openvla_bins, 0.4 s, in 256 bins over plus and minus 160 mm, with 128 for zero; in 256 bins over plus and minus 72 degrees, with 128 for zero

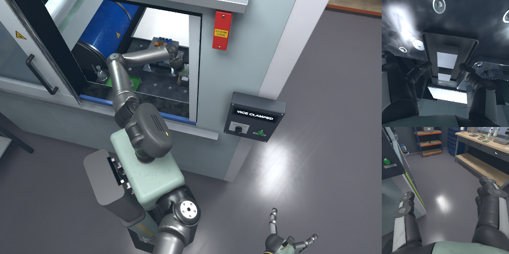R 362 355 927, 65 -43 63, 74 55 -39, 126, tips 0 -75 145, 23 74 147, 0 74 147, -23 74 147. L -36 -326 1643, 19 13 97, -96 -17 21, 54, tips 0 37 145, 23 -99 132, 0 -35 147, -23 -98 133. Base. Camera 1349, 0 -47 -88

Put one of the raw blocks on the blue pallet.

128 128 128 128 128 128 255 128 128 128 128 128 128 128 128 128 128 128 128 128 135 141 128 128 128 42 128 122 127 128 129 129 128 136 126 128 128 128 128 128 128
